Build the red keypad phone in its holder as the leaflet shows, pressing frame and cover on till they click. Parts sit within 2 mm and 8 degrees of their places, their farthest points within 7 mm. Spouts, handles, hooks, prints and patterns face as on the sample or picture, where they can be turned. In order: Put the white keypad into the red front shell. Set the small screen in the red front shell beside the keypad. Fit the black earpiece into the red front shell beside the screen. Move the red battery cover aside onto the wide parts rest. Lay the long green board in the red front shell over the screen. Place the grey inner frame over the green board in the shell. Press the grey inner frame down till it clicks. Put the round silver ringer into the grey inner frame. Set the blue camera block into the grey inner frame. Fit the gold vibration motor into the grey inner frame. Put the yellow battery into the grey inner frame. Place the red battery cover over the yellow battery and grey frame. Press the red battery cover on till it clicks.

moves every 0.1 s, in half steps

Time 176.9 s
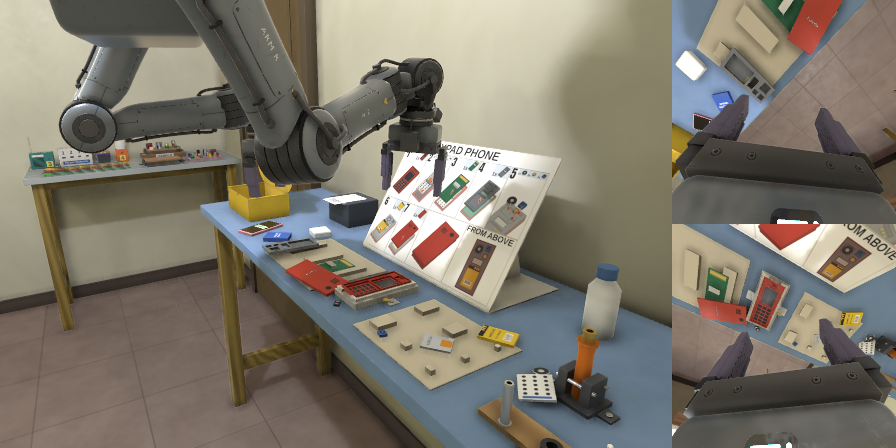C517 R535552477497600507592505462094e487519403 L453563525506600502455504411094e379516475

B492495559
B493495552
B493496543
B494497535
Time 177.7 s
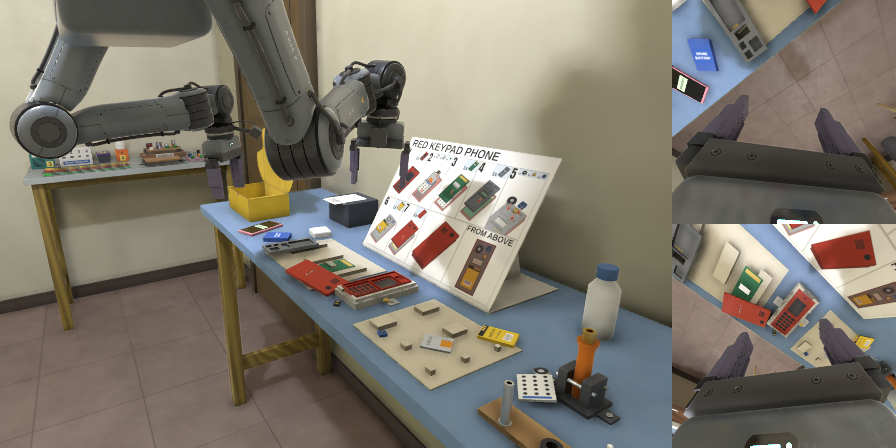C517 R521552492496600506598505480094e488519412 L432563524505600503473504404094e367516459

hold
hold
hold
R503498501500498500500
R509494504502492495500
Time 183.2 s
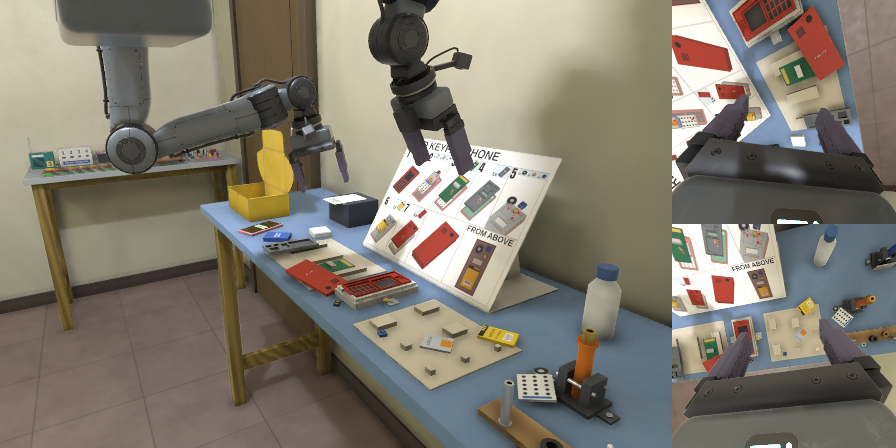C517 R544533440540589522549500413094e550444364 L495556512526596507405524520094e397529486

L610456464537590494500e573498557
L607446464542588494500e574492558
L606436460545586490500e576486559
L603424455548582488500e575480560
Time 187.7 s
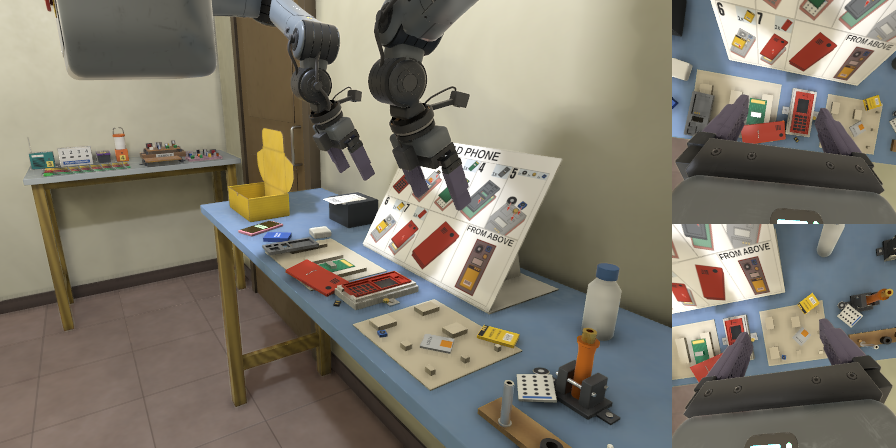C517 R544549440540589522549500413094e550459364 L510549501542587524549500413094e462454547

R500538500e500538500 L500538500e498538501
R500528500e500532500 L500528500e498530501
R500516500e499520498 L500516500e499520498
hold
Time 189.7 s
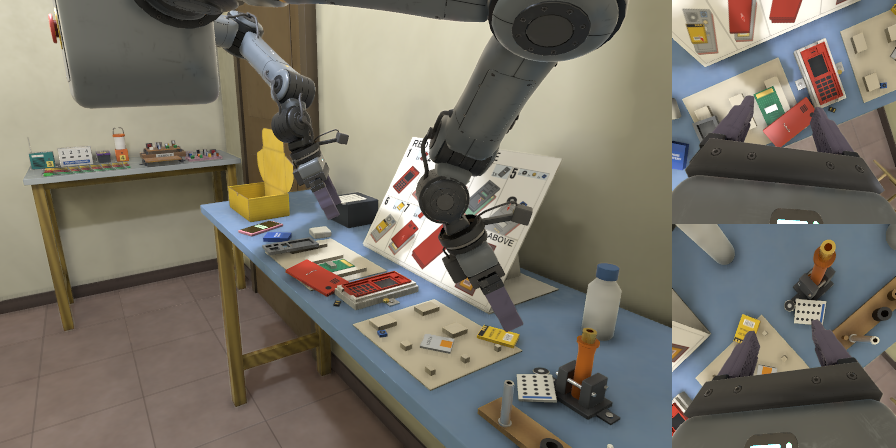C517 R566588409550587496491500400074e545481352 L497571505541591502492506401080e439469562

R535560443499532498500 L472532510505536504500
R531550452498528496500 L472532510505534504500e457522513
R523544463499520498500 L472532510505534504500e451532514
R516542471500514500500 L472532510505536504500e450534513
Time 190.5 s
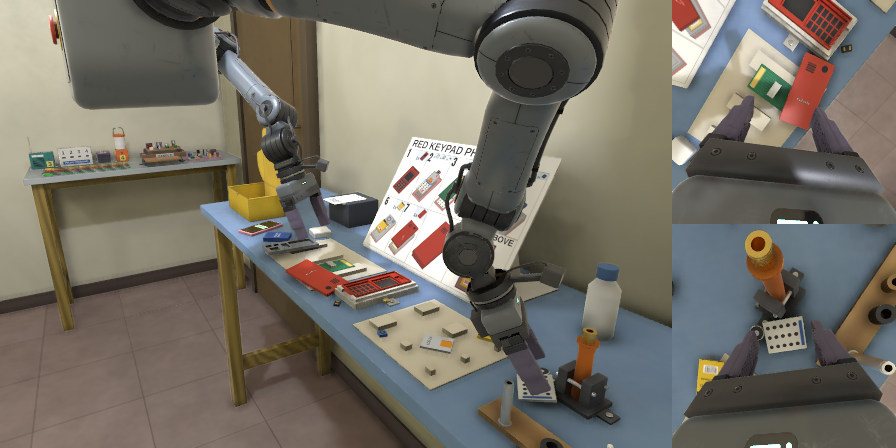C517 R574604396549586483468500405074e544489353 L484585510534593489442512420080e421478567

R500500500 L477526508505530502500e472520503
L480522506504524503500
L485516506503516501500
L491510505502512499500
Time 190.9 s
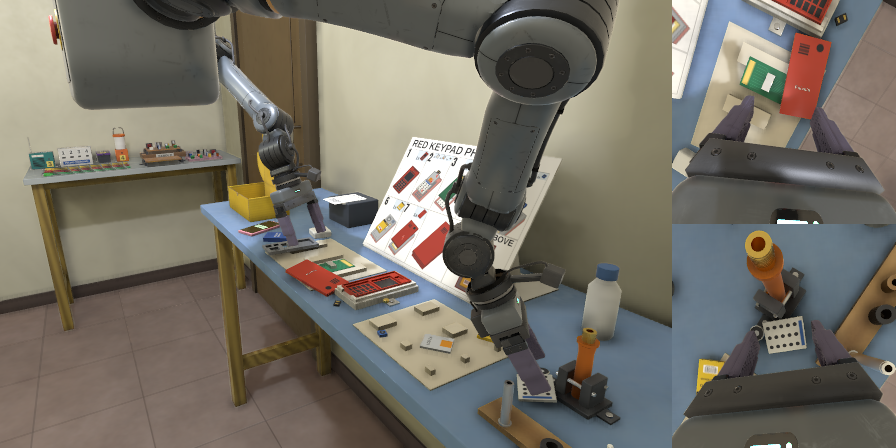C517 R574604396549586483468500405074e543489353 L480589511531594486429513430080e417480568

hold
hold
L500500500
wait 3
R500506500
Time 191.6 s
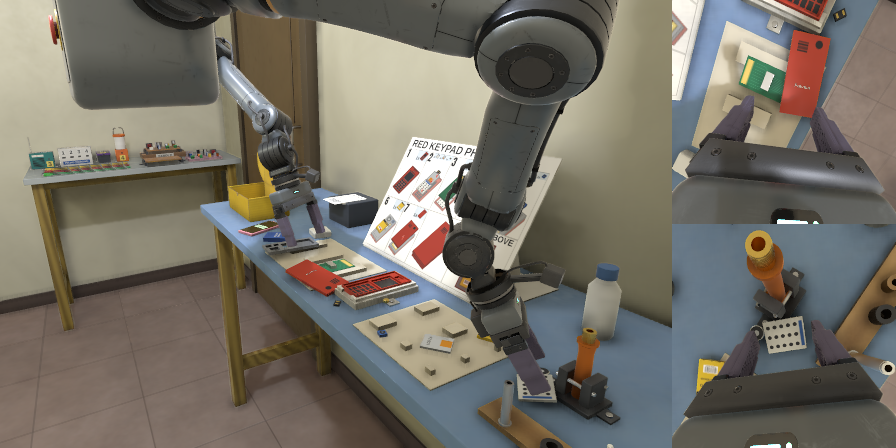C517 R574604396549586483468500405074e544489353 L480590511531594486428513432080e417481568

R500512500502500499500
R498518501
R498522501
R499518503502500499500
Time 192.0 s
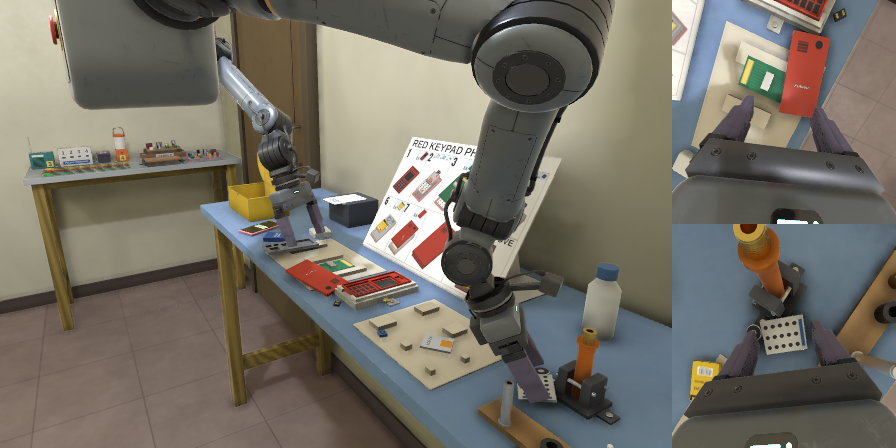C517 R573608396549586484468500405074e543491354 L480590511531594486428513432080e417481568

R501512502
hold
hold
R497500499500500500482
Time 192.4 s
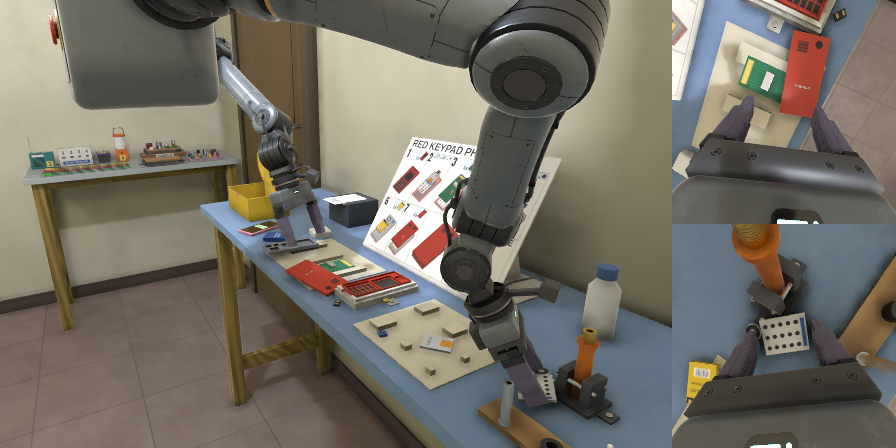C517 R574610396550585484468501405074e543492355 L480590511531594486428513432080e417481568

hold
hold
hold
hold
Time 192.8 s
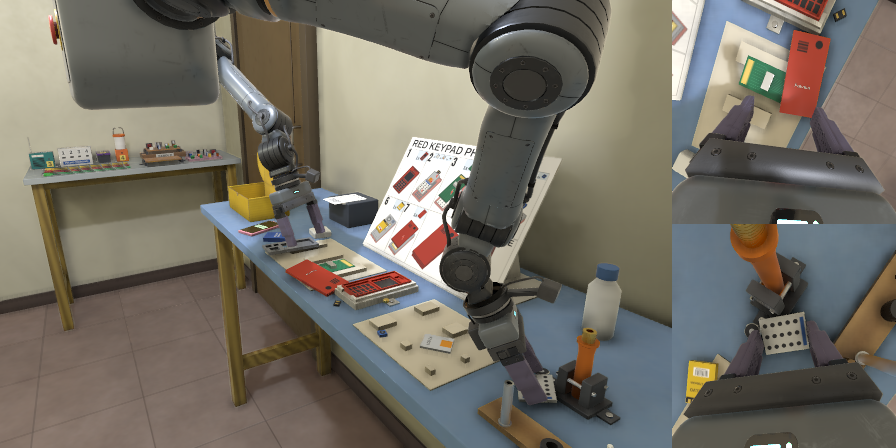C517 R573610396550585484468501405062e543492355 L480590511531594486428513432080e417481568

hold
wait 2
R496488502
R491476505
R489468513500494500500
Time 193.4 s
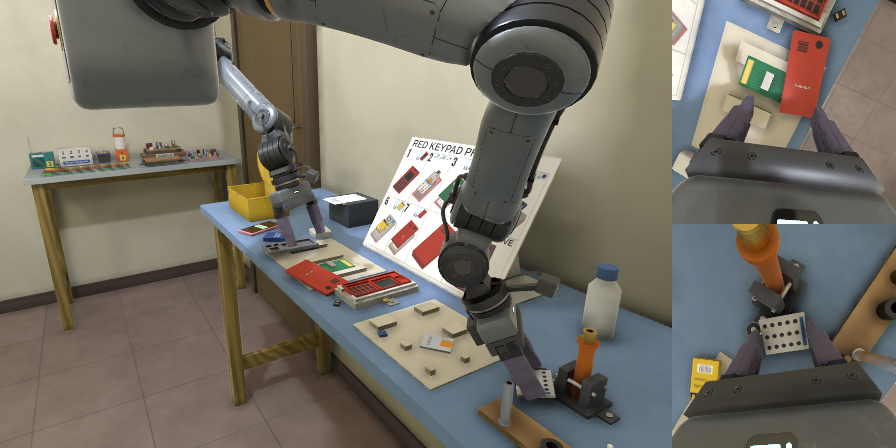C517 R572607397550585484468501405062e543491353 L480590511531594486428513432080e417481568

R487464523500484500500e505474493
R481458537501474502500
R476460549502468504500
R473474548502464504500
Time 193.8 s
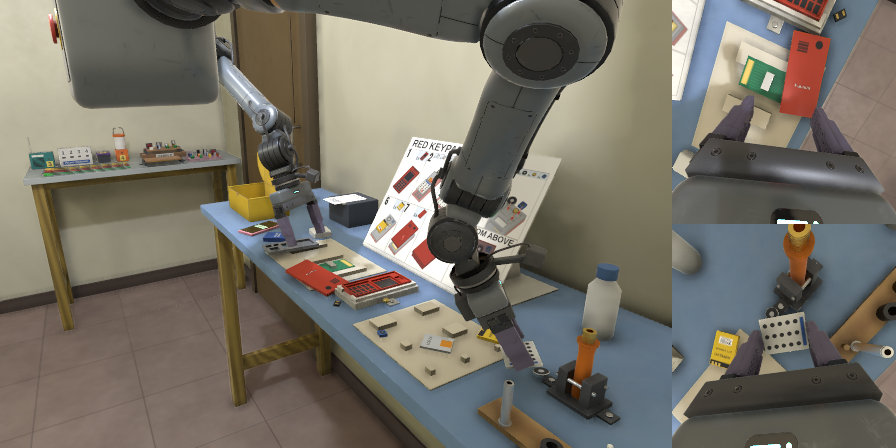C517 R568598404551586494486502401062e544485352 L480590511531594486428513432080e417480568

R475488543502464504500e498490488
R476496540502464504500e493500483
R472498542501464502500e495502491
R470500545501464502500e495506491
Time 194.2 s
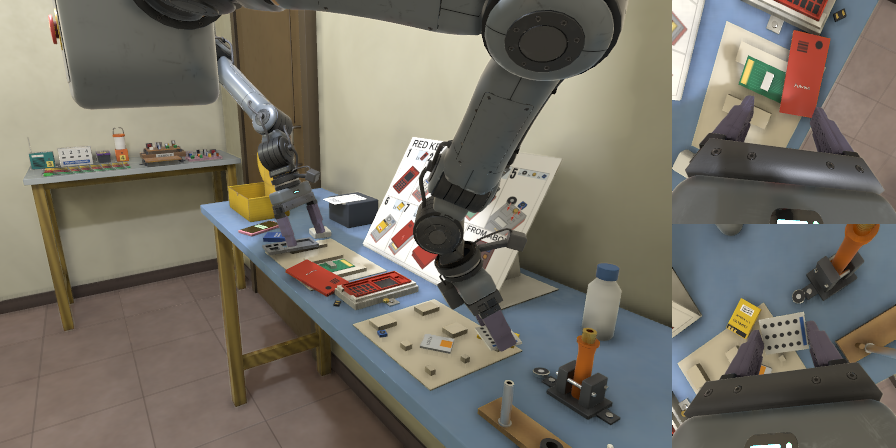C517 R562597413548587508514502401062e543484349 L480590511531594486428513432080e417480568

R469500548502462504500e494510497
R468500546500462504500
R468500546500464504500
R467500549500464504500
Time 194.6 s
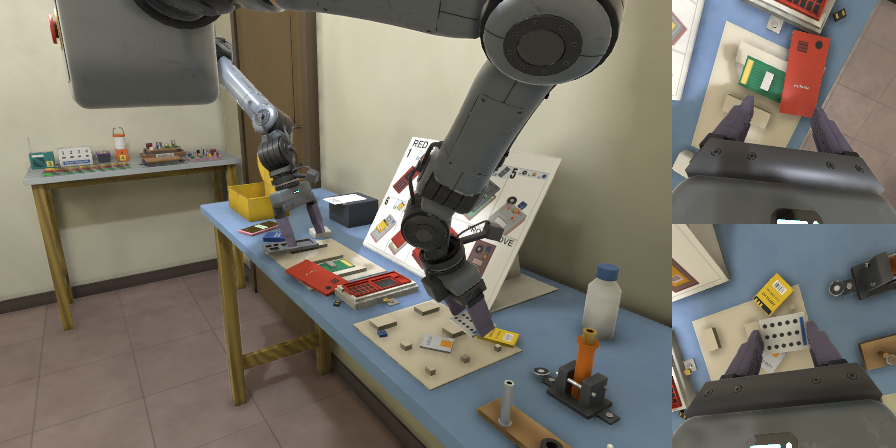C517 R555597424542588521541503409062e544485350 L480590511531594486428513432080e417480568

R466500547499464503500e499512507
R468500546499464503500e500512504
R465502545500462504500
R468500546499462503500
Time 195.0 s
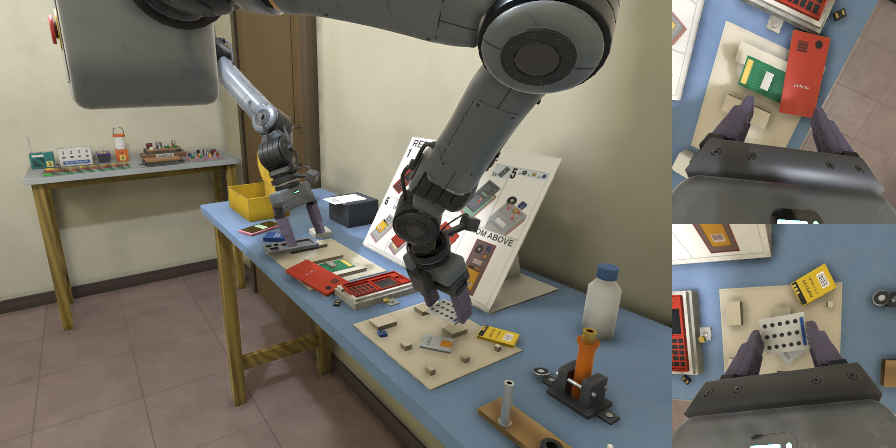C517 R547597434532590531565504424062e544487353 L480590511531594486428513432080e417481568

R467498545499464503500
R465500545499464503500
R467500545497464504500
R467500545497464504500
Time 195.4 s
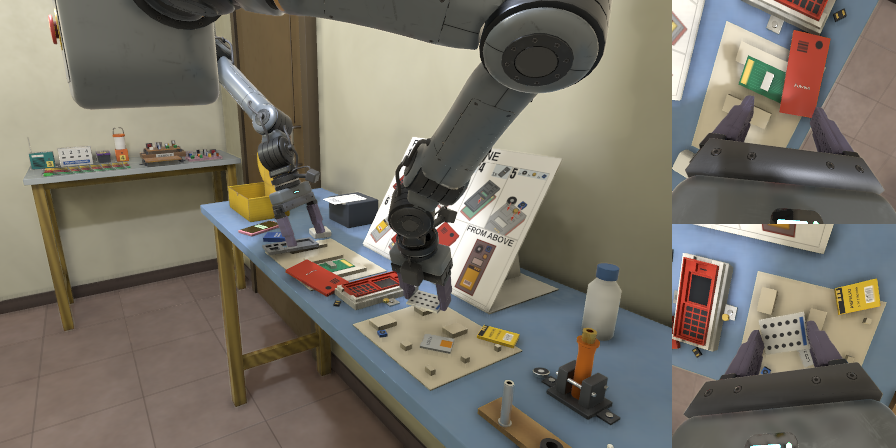C517 R540597444520591537583504445062e546487360 L480590511531594486428513432080e417480568

R467500545499464503500e511492542
R466500543499464503500e509494543
R466500543496464502500e508496545
R465500541496464502500
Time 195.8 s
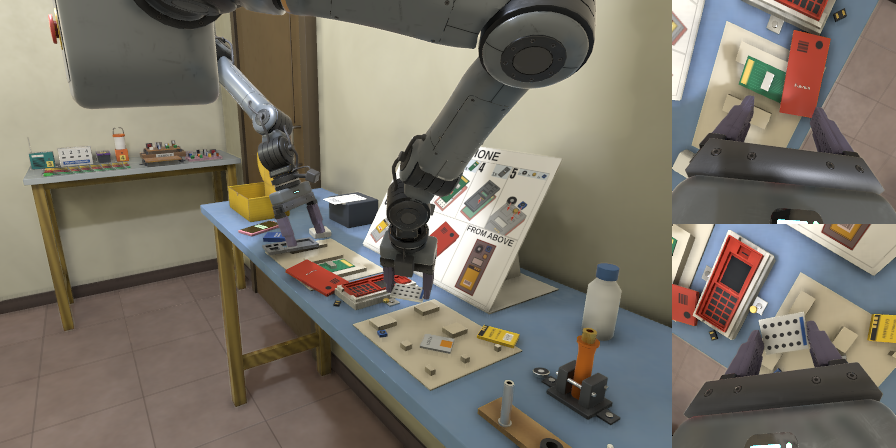C517 R532597454507591540595505470062e548486370 L480590511531594486428513432080e417480568

R466500543496464502500
R468500542496464502500
R466500543498464501500
R465500541498464501500
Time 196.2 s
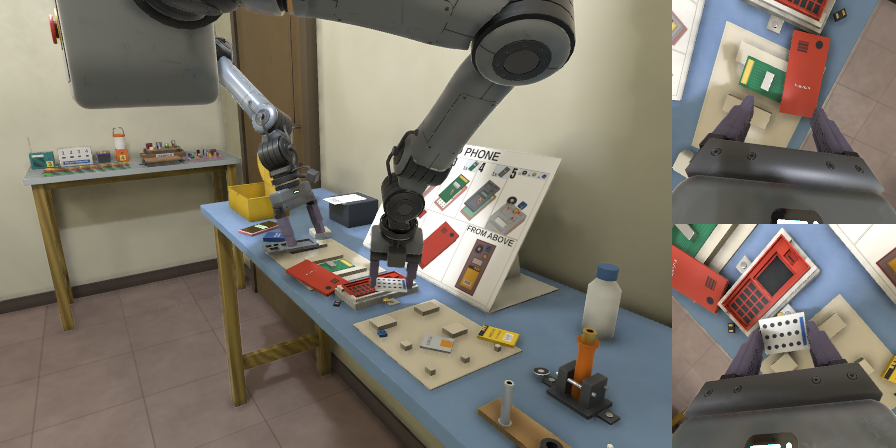C517 R525597463496592538600506498062e549486381 L480590511531594486428513432080e417480568

R467500540496464502500
R470502541496464502500
R470504538497464499500 L500500500
R472508533497466499500
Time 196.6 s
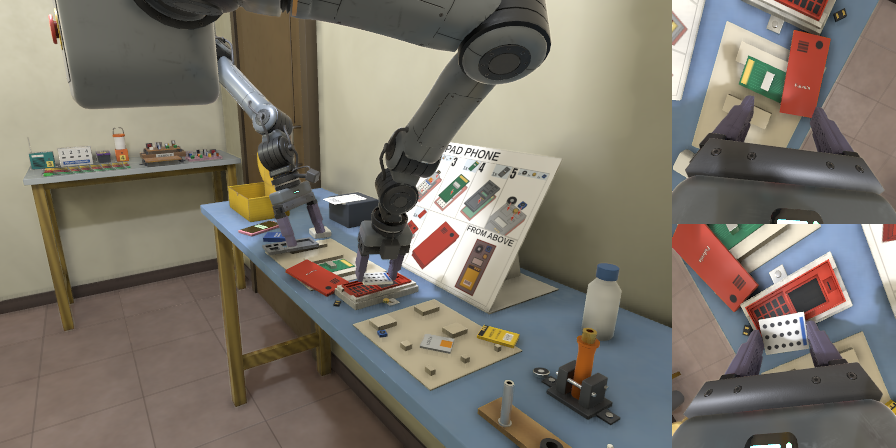C517 R517597472485593533597507525062e547485394 L480590511531594486428513432080e417480568

R476514526497468499500
R482518521497472499500
R486518516498478501500
R490514512498486501500e491516516
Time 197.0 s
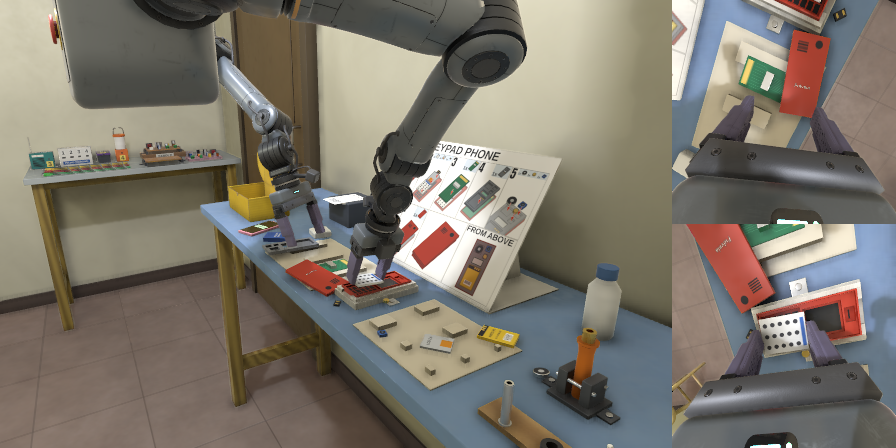C517 R513601477478594527589507545062e545487404 L480590511531594486428513432080e417480568

R494510506500490500500e494518506
Re498508501
hold
hold
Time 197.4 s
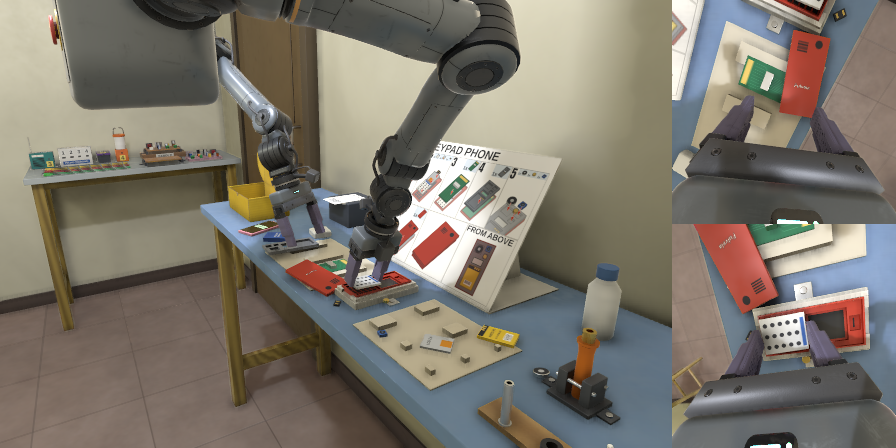C517 R512602478477594526587507549062e544489404 L480590511531594486428513432080e417481568

hold
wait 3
R500508500497500499500
R499514498496500497500
R499514498
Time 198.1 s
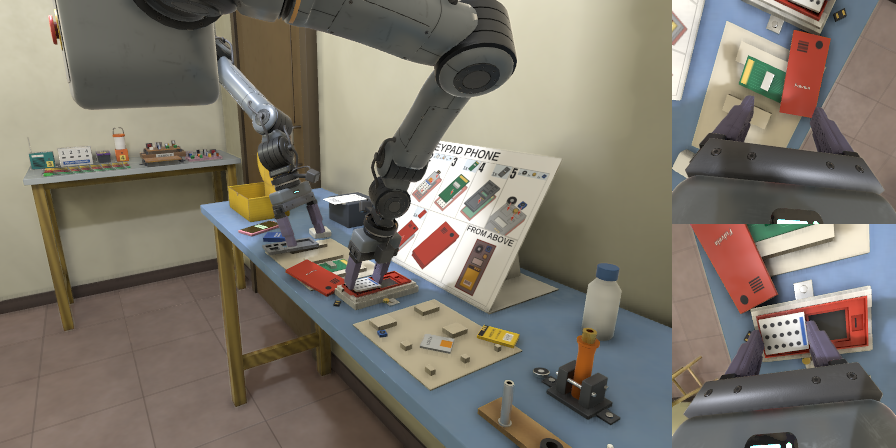C517 R512604478478594525587507549062e543489405 L480590512531594486428513432080e417481568

R501512497
hold
R500504500
hold
hold
R500500500
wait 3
R500500500500500500510
R500500500500500500507
hold
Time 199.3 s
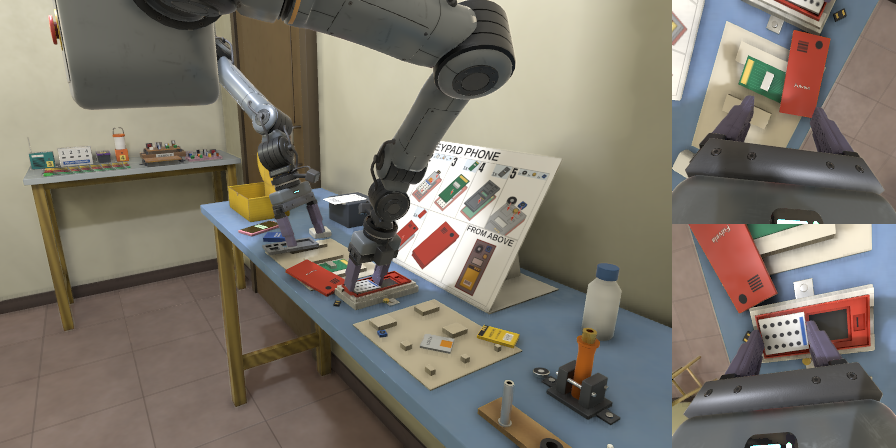C517 R512605478478594525587507549062e543490406 L480590511531594486428513432080e417481568

hold
hold
hold
R500498500
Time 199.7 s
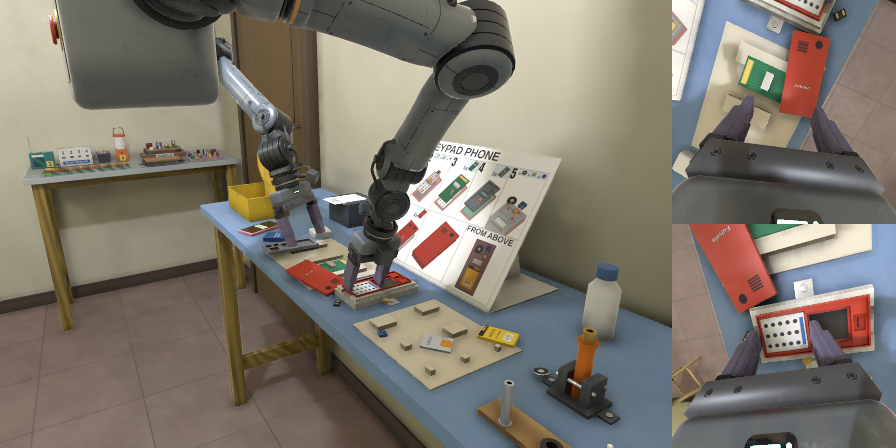C517 R512605478478594525587507549069e543490406 L480590511531594486428513432080e417481568

R502488499
R507478492500504500500
R520472474499514498500
R529474456498524496500
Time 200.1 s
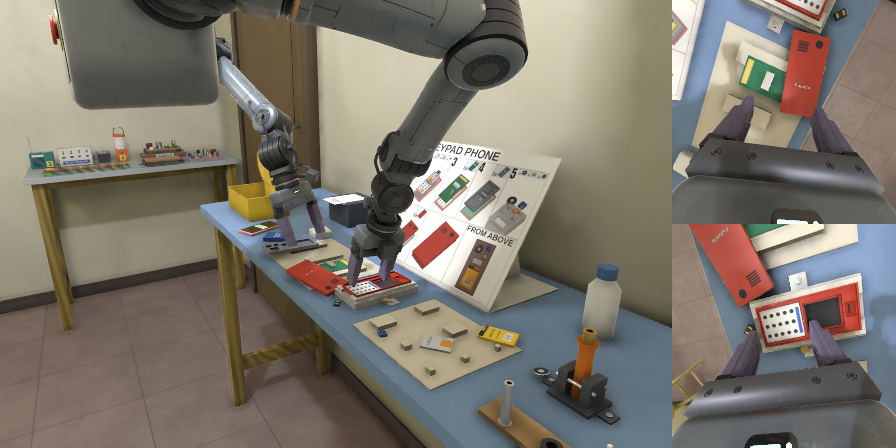C517 R515600474481595526590506542069e545487401 L480590512531594486428513432080e417481568

R536482447496528497500
R537492446496530497496
R538498444495532496500
R536500440495534496500
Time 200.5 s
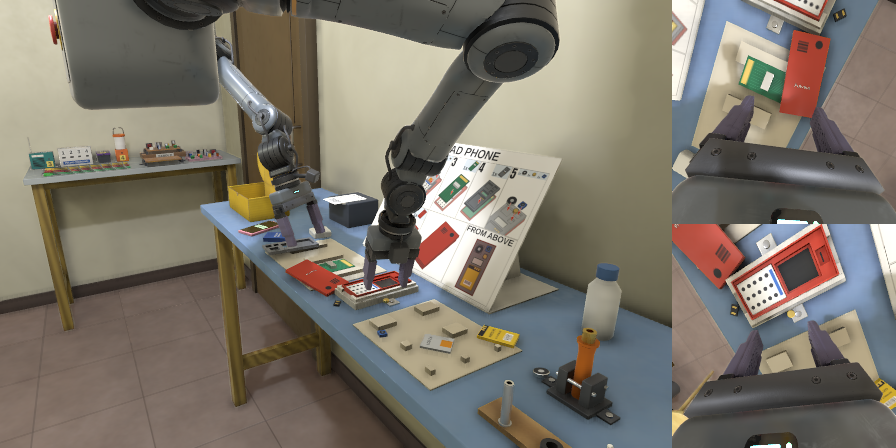C517 R523598461490596527598504520065e548485388 L480590511531594486428513432080e417481568

R538500439495534496500
R540500438495534496500
R542502437494534497500e502488449
R541502436495534498500
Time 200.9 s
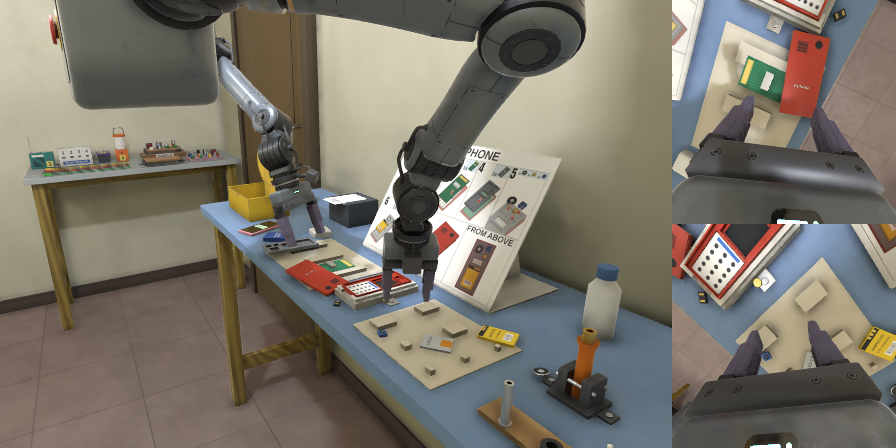C517 R533598448500597524600502493065e549484376 L480590511531594486428513432080e417481568

R540500438495532498500
R536502440495530498500
R531506452496528497500
R525514462495524498500
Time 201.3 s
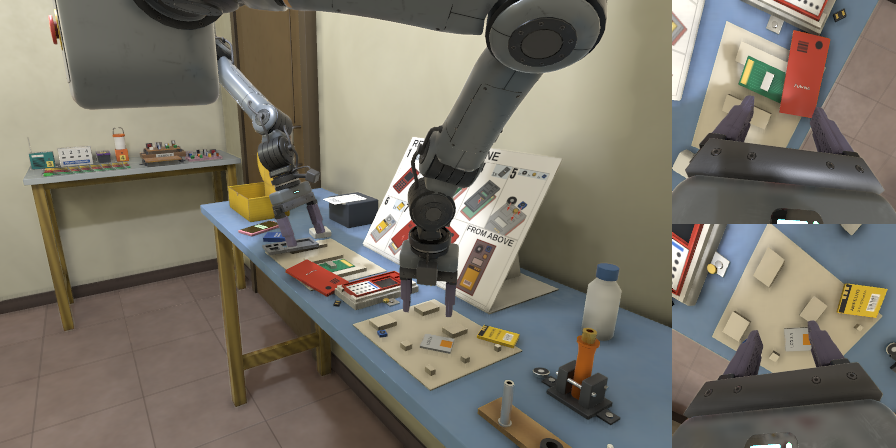C517 R540599436506598520596500471065e548483365 L480590511531594486428513432080e417481568

R521524466495518498500
R517526473497512499500
R512522480500508500500
R506516490500504500500
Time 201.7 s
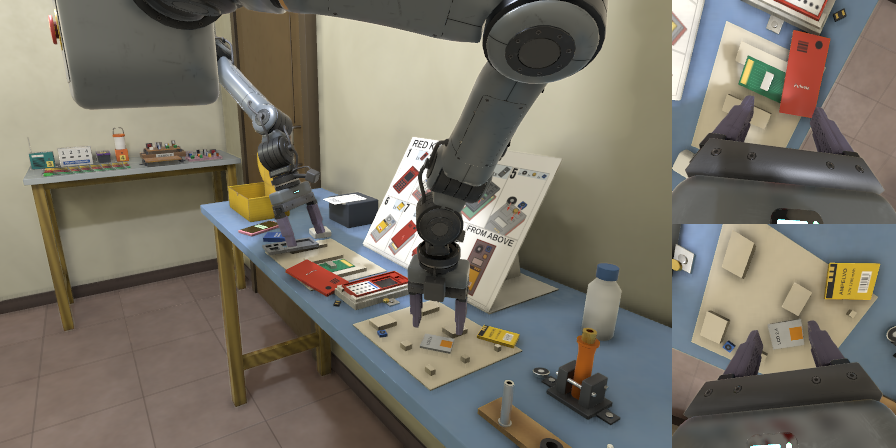C517 R544604430508598518593499462065e547485363 L480590511531594486428513432080e417481568

hold
hold
hold
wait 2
R500506500
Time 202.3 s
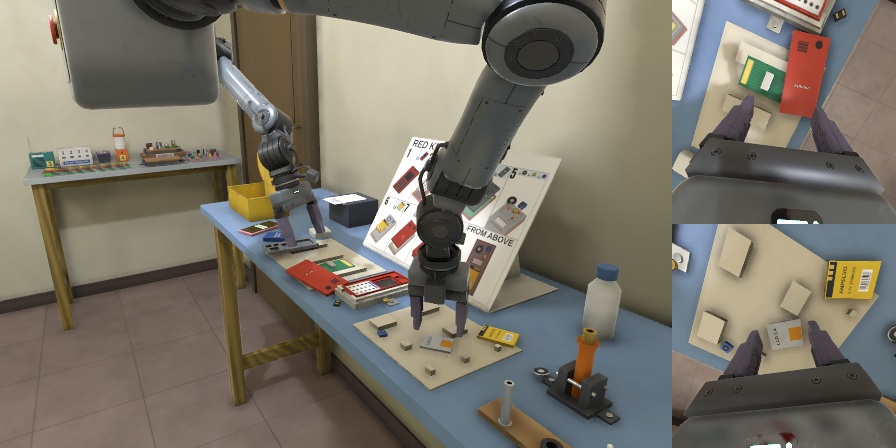C517 R544605430508598518593499462065e547486363 L480590511531594486428513432080e417481568

R500514500
R500520500
R500522500
R499518498e495518498
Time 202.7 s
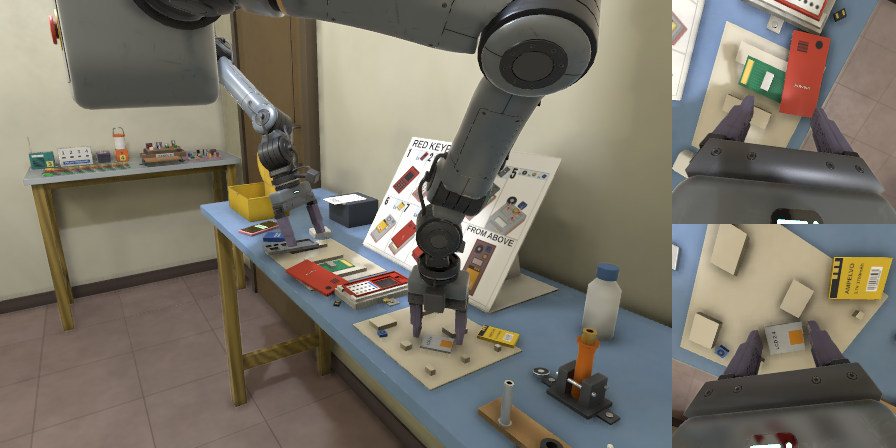C517 R544609430508598518593499463065e547488364 L480590511531594486428513432080e417481568

R499512498e494518492
Re495512496
hold
hold
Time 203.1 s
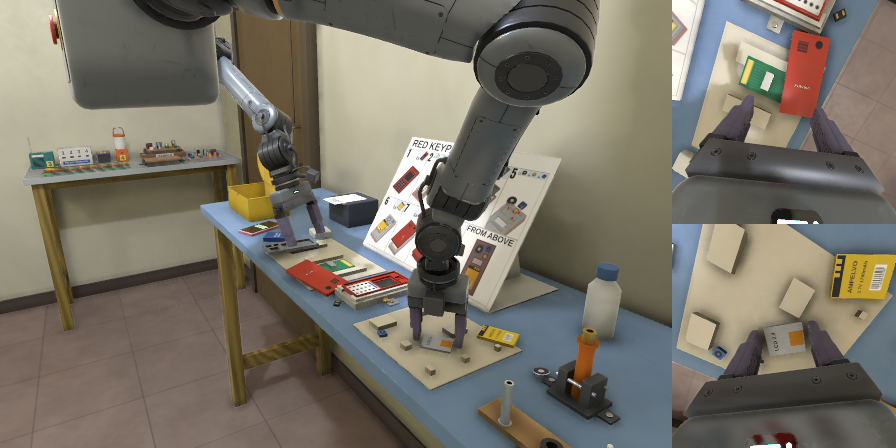C517 R544610430508598518593499462065e546490363 L480590511531594486428513432080e417480568

R500500500500502500483
hold
R500500500500500500500
hold
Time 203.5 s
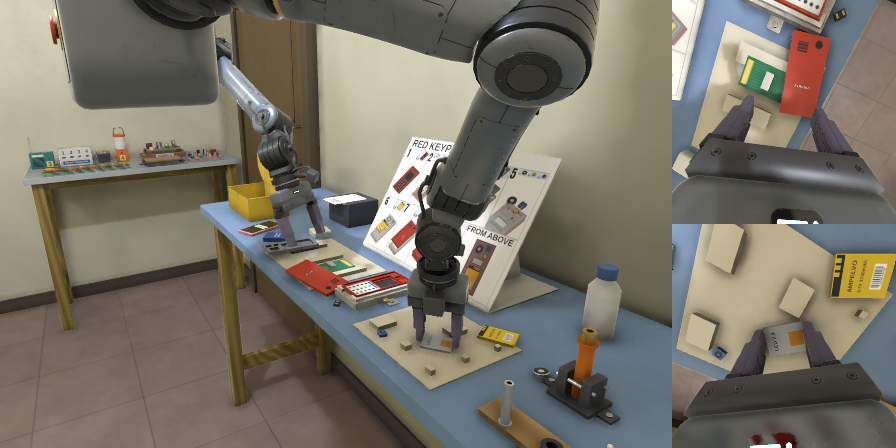C517 R544610430509598518592499462052e546490363 L480590511531594486428513432080e417481568

hold
hold
R500500500500500500494
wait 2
R499488503
R499476503
R499470507500508500500
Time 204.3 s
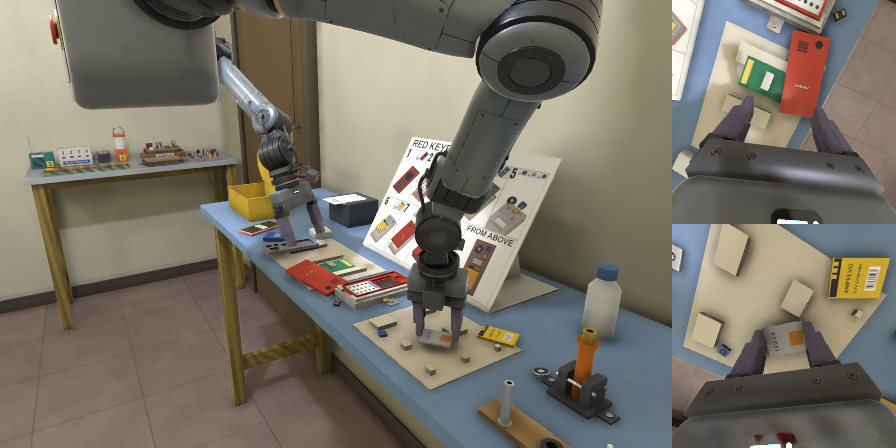C517 R543607430509598518592499461052e546489362 L480590511531594486428513432080e417481568

R499470514500518500500
R494468523500526500500
R490466532498532501500
R490474537498536501500
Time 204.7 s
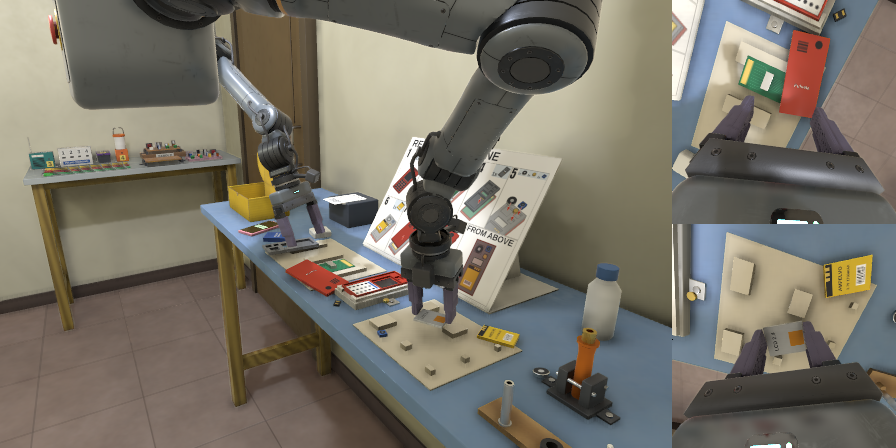C517 R542600436512598515582499442052e547488365 L480590511531594486428513432080e417481568

R491482539500536500500
R492490531500536500500
R493494526500536500500
R494496523500536500500
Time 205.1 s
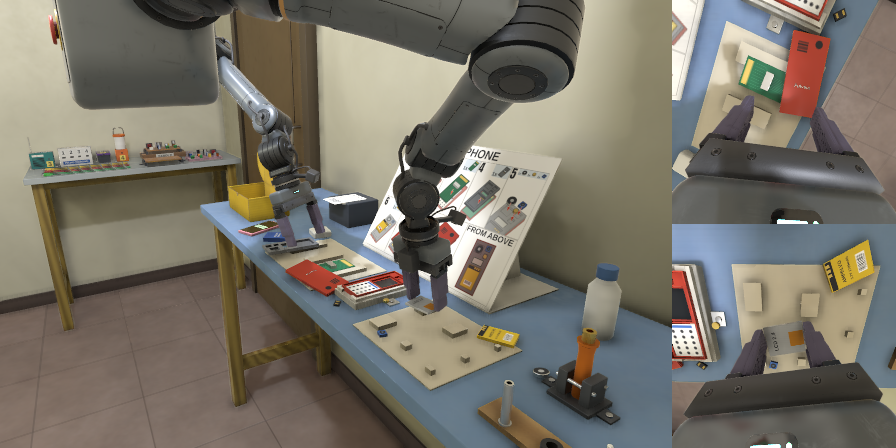C517 R540598443516598511563499422052e547490373 L480590511531594486428513432080e417481568

R492498524500536500500
R492500527498536501500
R492500527498536501500e497512545
R493498529500536500500e496510543
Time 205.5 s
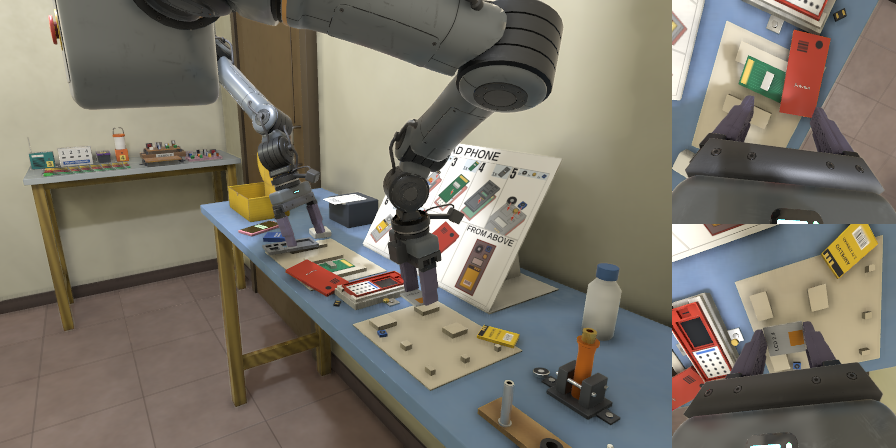C517 R538597449518598506539499408052e546493381 L480590511531594486428513432080e417481568

R493500529500536500500e493514542
R491500530500536500500e491514543
R491500530500536500500
R491500530500536500500
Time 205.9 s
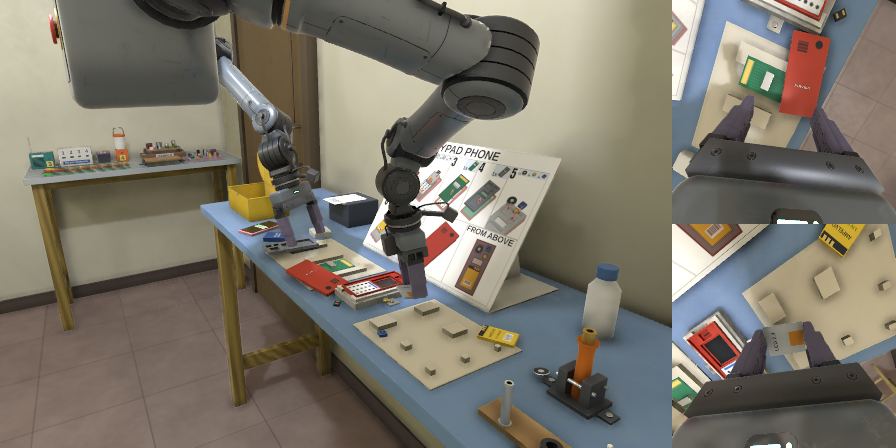C517 R537597456518598501512499401052e544496390 L480590511531594486428513432080e417480568

R491500530500536500500
R491500530500536500500
R489500531500536500500
R489500531500536500500e488500545
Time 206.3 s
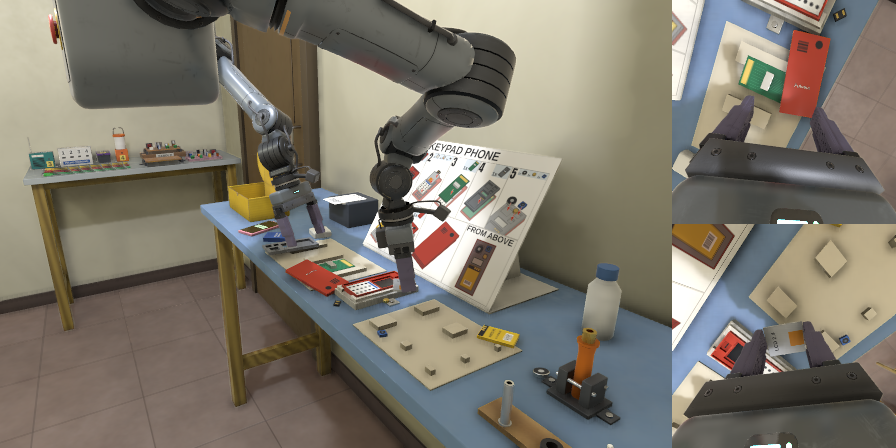C517 R534597462518598496484499401052e541500399 L480590511531594486428513432080e417480568

R489500531500536500500e491488548
R491498530500536500500e489486549
R490500528501536502500e488486547
R491500530501534502500e487484548
